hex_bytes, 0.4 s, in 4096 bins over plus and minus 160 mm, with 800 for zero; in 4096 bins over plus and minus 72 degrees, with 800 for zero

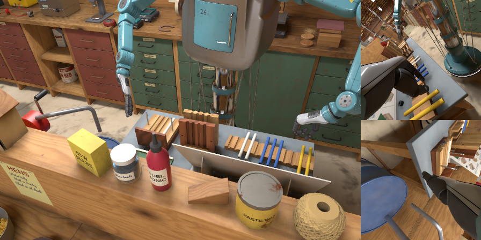R -360 761 1046, -70 60 -39, 65 31 -69, 28, tips 55 104 74, 27 143 97, 4 150 106. L 416 756 768, -1 100 0, 92 1 -39, 5, tips 15 -33 124, 16 -62 125, 6 -43 74. Base. Camera 835, -4 64 77, 100 6 0

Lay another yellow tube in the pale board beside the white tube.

800800800800800800B688008008008008008008008008008168928EC7FB7FE82BF21800800800800800800800800800800800800
